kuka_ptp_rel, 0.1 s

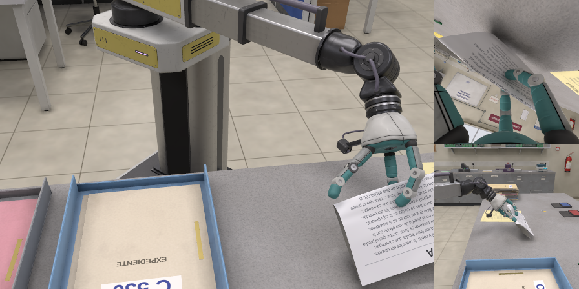R joints -81 153 175 -38 -54 -43, 310 884 965, 58 51 -64, -71 70 -8, 69, tips 0 -112 126, 8 1 144, -7 0 143. Torso joints 642. Camera 904 948 1455, -65 -48 -59, -60 80 1

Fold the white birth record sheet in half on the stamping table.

PTP_REL {A1 -0.12, A2 -1.3, A3 -1.3, A4 1.54, A5 -1.54, A6 -0.99}
GRIP(54.0)
SET_torso({t1 -1.5})
